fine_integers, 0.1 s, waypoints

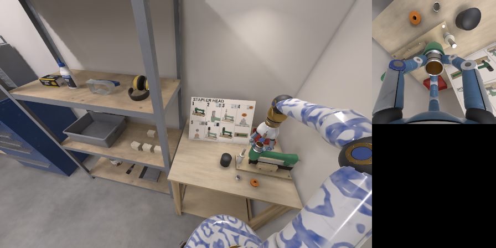R 552 -47 192, 0 0 -100, 81 59 0, 34, tips 0 -24 146, 22 12 146, -22 12 146. Head 18 42. Camera 20 177 733, 71 23 -67, 31 -95 0
55248,-4722,19161,14231,28002,-62,3362,0,-2448,14624,2159,1241,14642,-2175,1240,14576,3159,7330

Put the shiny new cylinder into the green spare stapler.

55262,-4739,18522,14230,27982,-52,1935,0,-828,13899,238,-108,13543,-301,203,13578,3154,7330
